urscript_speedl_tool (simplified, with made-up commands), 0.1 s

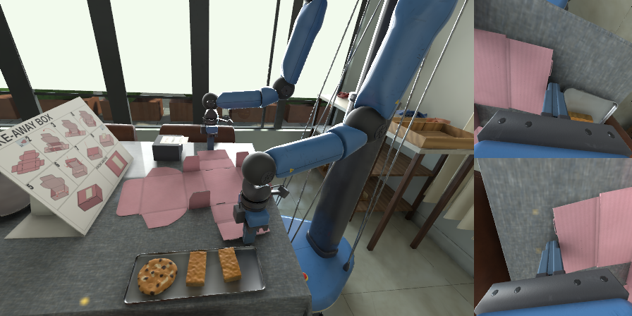R -97 469 941, 0 100 -2, 29 -2 -96, 0. L 62 469 411, -1 100 2, 29 2 -96, 0. Base. Camera 489, 3 48 88, 100 -7 0

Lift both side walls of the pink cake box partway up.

right: speedl(in_tool([-0.004, 0.022, -0.030, -0.41, 0.00, 0.00]), a=5)
right: rq_move(255)
left: speedl(in_tool([0.002, -0.025, -0.031, 0.38, 0.02, -0.04]), a=5)
left: rq_move(255)
set_base([0.000, 0.000, 0.00])
